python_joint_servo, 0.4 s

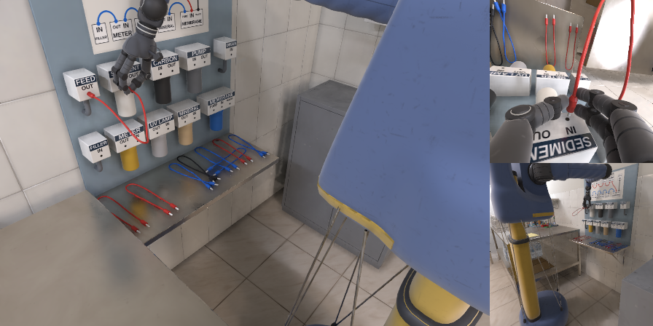R joints 93 9 -89 81 -69 -3 62, 866 240 1218, 20 36 -91, -22 92 31, 7, tips 0 -15 176, 15 15 178, -15 15 179. Torso joints 896. Base. Camera -124 678 1644, 58 -58 -57, -69 -73 4
arm.servo_j([1.624, 0.149, -1.549, 1.419, -1.198, -0.045, 1.084])
arm.gripper.move(0.007)
arm.move_thumb(0.000, -0.015, 0.176)
arm.move_index(0.015, 0.015, 0.178)
arm.move_middle(-0.015, 0.015, 0.179)
torso.move(0.896)
base.move(0.000, 0.000, 0.000)

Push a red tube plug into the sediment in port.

arm.servo_j([1.626, 0.147, -1.554, 1.405, -1.189, -0.044, 1.054])
arm.gripper.move(0.000)
arm.move_thumb(0.000, 0.000, 0.170)
arm.move_index(0.015, 0.005, 0.174)
arm.move_middle(-0.015, 0.001, 0.174)
